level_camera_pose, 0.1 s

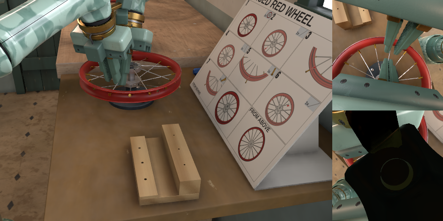R -108 300 665, 11 94 33, 95 0 -32, 9. L -95 327 702, -13 91 -39, -95 0 31, 0. Base. Camera 406, 2 50 87, 100 -3 0
R473575416511594533595500468009 L476582425487591461405500531000 B500500500

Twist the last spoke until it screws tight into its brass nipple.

R473575417511594533595500468009
